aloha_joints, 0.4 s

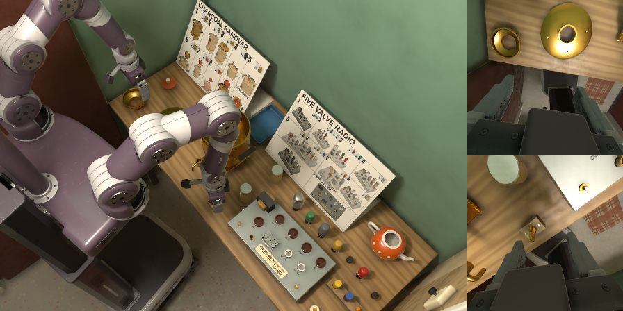R joints 25 51 30 113 3 -13 12, 288 -297 119, -2 0 -100, -63 -77 1, 66. L joints -8 33 17 113 1 17 -5, 404 139 263, 1 0 -100, -22 -97 0, 94. Torso joints 880. Base. Camera -96 -703 1483, 36 30 -88, 62 -78 -2
[-0.143, 0.569, 0.289, 1.975, 0.010, 0.300, -0.092, 1.00, 0.435, 0.889, 0.526, 1.971, 0.045, -0.232, 0.209, 0.70, 0.880, 0.000, 0.000, 0.000]

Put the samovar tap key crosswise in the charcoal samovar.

[-0.143, 0.569, 0.289, 1.976, 0.012, 0.300, -0.093, 1.00, 0.346, 0.978, 0.541, 1.890, -0.003, -0.259, 0.408, 0.70, 0.880, 0.000, 0.000, 0.000]
